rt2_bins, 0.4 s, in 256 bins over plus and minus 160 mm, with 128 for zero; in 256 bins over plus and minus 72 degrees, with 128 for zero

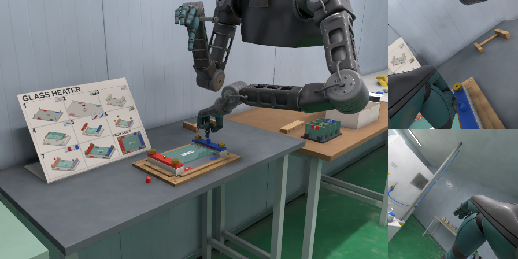R 419 41 449, 46 54 -70, 44 54 71, 96, tips 15 -12 123, 21 106 124, 4 106 125, -13 107 122. L 302 -14 83, 3 -14 -99, -25 96 -14, 0, tips 21 -44 80, 16 -54 126, 7 -43 74, -10 -40 66. Base. Camera 1048 1102 546, -50 -81 -31, -85 52 0

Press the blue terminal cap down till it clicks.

0 128 128 128 128 128 128 0 128 128 128 128 128 128 128 128 128 128 128 128 128 127 134 128 128 128 255 128 128 128 130 138 126 128 128 128 128 128 128 128 128 128
